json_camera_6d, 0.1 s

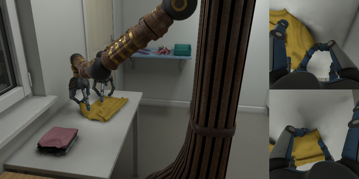R -222 34 1730, 0 92 38, 100 -1 1, 50, tips 0 -35 179, 146 0 158, 0 34 179, -146 0 157. L -351 81 1539, 0 93 38, -82 22 -53, 0, tips 0 12 174, 116 0 177, 1 -7 172, -127 0 173. Base. Camera 1521, -1 -92 -38
{"right": {"position": [-0.222, 0.034, 1.730], "rotation": [-0.009, -0.384, 0.923, 1.000, -0.008, 0.007], "gripper": 0.050, "thumb": [0.000, -0.035, 0.179], "index": [0.146, 0.000, 0.158], "middle": [0.000, 0.034, 0.179], "ring": [-0.146, 0.000, 0.157]}, "left": {"position": [-0.351, 0.081, 1.539], "rotation": [0.578, 0.306, -0.756, -0.816, 0.221, -0.534], "gripper": 0.000, "thumb": [0.000, 0.012, 0.174], "index": [0.116, 0.000, 0.177], "middle": [0.001, -0.007, 0.172], "ring": [-0.127, 0.000, 0.173]}, "base": [0.000, 0.000, 0.000]}

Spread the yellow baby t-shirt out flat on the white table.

{"right": {"position": [-0.224, 0.034, 1.730], "rotation": [-0.010, -0.384, 0.923, 1.000, -0.008, 0.008], "gripper": 0.050, "thumb": [0.000, -0.035, 0.179], "index": [0.146, 0.000, 0.157], "middle": [0.000, 0.035, 0.179], "ring": [-0.146, 0.000, 0.157]}, "left": {"position": [-0.346, 0.075, 1.535], "rotation": [0.588, 0.302, -0.750, -0.808, 0.225, -0.544], "gripper": 0.000, "thumb": [0.000, -0.003, 0.164], "index": [0.116, 0.000, 0.176], "middle": [0.001, 0.014, 0.156], "ring": [-0.129, 0.000, 0.171]}, "base": [0.000, 0.000, 0.000]}
